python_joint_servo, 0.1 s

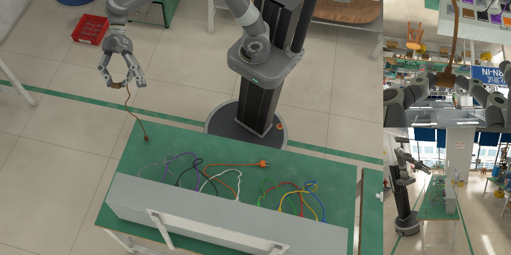R joints 58 22 27 81 -116 -76 29, 684 -221 1406, 65 45 -62, -57 82 1, 30, tips 0 -30 176, 30 94 177, 0 24 178, -30 94 177. Torso joints 878. Base. Camera 1091 554 2471, -35 -35 -87, -64 77 -5
arm.servo_j([1.009, 0.383, 0.475, 1.412, -2.026, -1.323, 0.503])
arm.gripper.move(0.030)
arm.move_thumb(0.000, -0.030, 0.176)
arm.move_index(0.030, 0.094, 0.177)
arm.move_middle(0.000, 0.024, 0.178)
arm.move_ring(-0.030, 0.094, 0.177)
torso.move(0.878)
base.move(0.000, 0.000, 0.000)

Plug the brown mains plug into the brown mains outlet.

arm.gripper.move(0.015)
arm.move_thumb(0.000, -0.012, 0.170)
arm.move_index(0.030, 0.093, 0.177)
arm.move_middle(0.000, -0.002, 0.167)
